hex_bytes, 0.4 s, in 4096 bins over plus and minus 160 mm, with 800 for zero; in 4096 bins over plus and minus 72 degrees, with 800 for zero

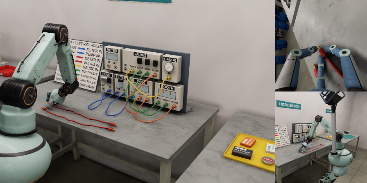R -549 729 1746, -67 61 43, 51 79 -33, 23, tips 0 -20 146, 17 9 146, -17 9 146. Base. Camera 748, 0 35 94, 100 -1 0

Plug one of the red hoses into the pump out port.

800800800800800800F5B80087180174C7897C88A278C7CF800800800
